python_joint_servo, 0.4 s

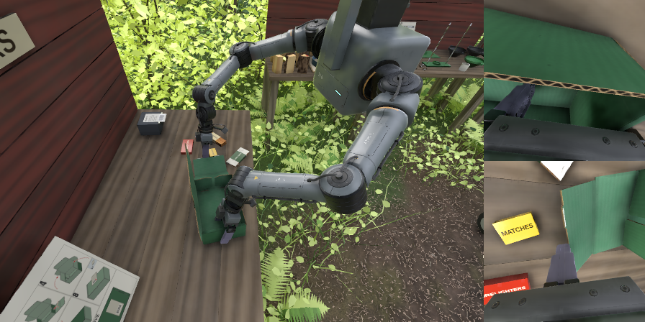R joints 70 27 -91 73 -60 -8 130, 576 -107 57, 13 26 -96, -3 97 25, 0. L joints 69 41 -98 84 -52 -30 127, 572 272 23, 35 9 -93, -3 100 8, 92. Torso joints 448. Base. Camera 625 722 855, -19 -67 -72, -97 25 2
right.servo_j([1.228, 0.466, -1.580, 1.269, -1.040, -0.140, 2.276])
right.gripper.move(0.000)
left.servo_j([1.204, 0.719, -1.713, 1.465, -0.913, -0.530, 2.214])
left.gripper.move(0.092)
torso.move(0.448)
base.move(0.000, 0.000, 0.000)

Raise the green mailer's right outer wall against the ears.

right.servo_j([1.154, 0.517, -1.497, 1.318, -0.905, -0.001, 2.219])
left.servo_j([1.190, 0.690, -1.730, 1.445, -0.921, -0.554, 2.222])
left.gripper.move(0.094)
torso.move(0.447)
